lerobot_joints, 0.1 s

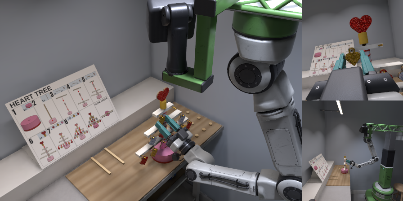R joints 0 -34 -5 109 16 42 -20, 660 -59 247, 90 -13 42, -14 -99 0, 43. Torso joints 602. Base. Camera 169 640 962, 50 -64 -58, -81 -59 -4
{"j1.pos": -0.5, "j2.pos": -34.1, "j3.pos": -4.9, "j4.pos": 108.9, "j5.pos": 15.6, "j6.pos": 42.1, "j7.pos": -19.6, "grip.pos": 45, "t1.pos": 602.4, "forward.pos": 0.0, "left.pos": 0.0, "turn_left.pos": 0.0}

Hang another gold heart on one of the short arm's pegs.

{"j1.pos": -0.5, "j2.pos": -33.9, "j3.pos": -4.9, "j4.pos": 108.6, "j5.pos": 15.6, "j6.pos": 42.2, "j7.pos": -19.6, "grip.pos": 39, "t1.pos": 602.4, "forward.pos": 0.0, "left.pos": 0.0, "turn_left.pos": 0.0}
